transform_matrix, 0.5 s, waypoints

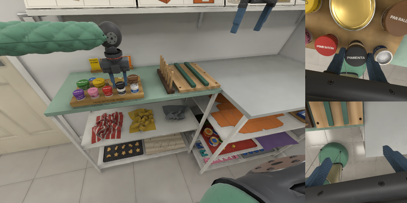R 505 -543 309, 0 0 -100, 0 -100 0, 110. L 645 -45 83, 0 0 -100, -14 -99 0, 45. Base. Camera 138 -33 398, 70 -25 -67, -34 -94 0
right matrix: 1.000 0.000 -0.002 0.505 0.000 -1.000 0.002 -0.543 -0.002 -0.002 -1.000 0.309; gripper: 0.110
left matrix: 0.990 -0.139 0.002 0.645 -0.139 -0.990 0.002 -0.045 0.001 -0.002 -1.000 0.083; gripper: 0.045
base: 0.000 0.000 0.000

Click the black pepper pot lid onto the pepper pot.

right matrix: 1.000 0.000 -0.002 0.505 0.000 -1.000 0.002 -0.542 -0.002 -0.002 -1.000 0.309
left matrix: 0.990 -0.139 0.003 0.644 -0.139 -0.990 0.001 -0.045 0.003 -0.001 -1.000 0.062; gripper: 0.036
